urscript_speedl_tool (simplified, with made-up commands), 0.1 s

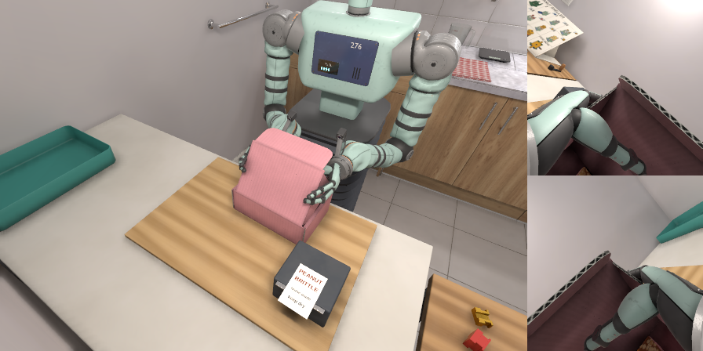R 8 446 535, 15 -1 -99, -99 -1 -15, 81, tips 13 -11 103, 19 95 102, 4 90 105. L 98 445 472, -98 -1 -18, -18 2 98, 81, tips 13 11 103, 19 -95 102, 3 -90 106. Base. Camera 600, 1 67 74, 100 -2 0

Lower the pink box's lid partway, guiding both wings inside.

right: speedl(in_tool([-0.048, -0.035, -0.038, 0.00, 0.03, -0.04]), a=5)
right: rq_move(18)
right: set_thumb([0.000, 0.000, 0.000])
right: set_index([0.001, -0.015, 0.005])
right: set_middle([0.000, 0.000, 0.000])
left: speedl(in_tool([-0.050, 0.039, -0.037, -0.01, 0.04, 0.00]), a=5)
left: rq_move(0)
left: set_thumb([0.000, 0.000, 0.000])
left: set_index([0.001, 0.012, 0.004])
left: set_middle([0.000, 0.000, 0.000])
set_base([0.000, 0.000, 0.00])
